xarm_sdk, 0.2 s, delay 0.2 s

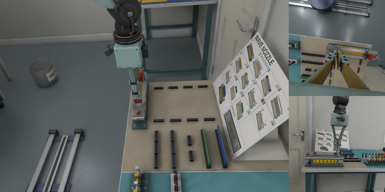R 755 360 144, 1 0 -100, 1 100 0, 2. Camera 868 -335 766, -9 73 -67, 100 4 -9
arm.set_servo_cartesian([755.1, 360.3, 144.1, 179.9, 0.3, 179.7])
arm.set_gripper_position(9)

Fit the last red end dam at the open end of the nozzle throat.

arm.set_servo_cartesian([755.7, 360.6, 137.0, 180.0, 0.2, 180.2])
arm.set_gripper_position(0)
